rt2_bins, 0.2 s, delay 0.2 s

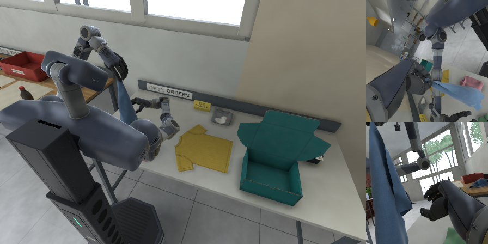R 434 96 195, -89 35 -30, 12 80 58, 28, tips 15 25 124, 21 69 125, 4 69 125, -13 69 122, -27 71 109. L 351 56 466, 11 -31 -94, 52 83 -21, 0, tips 15 -41 122, 21 -55 124, 4 -55 125, -12 -51 122, -27 -54 110. Base. Camera -334 -491 923, 72 22 -66, 33 -94 4

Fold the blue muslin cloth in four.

0 124 128 132 137 126 132 179 128 128 128 128 128 128 128 128 128 128 128 128 128 128 128 128 128 128 128 128 128 255 128 128 128 128 128 128 128 128 128 128 128 128 128 128 128 128 128 128
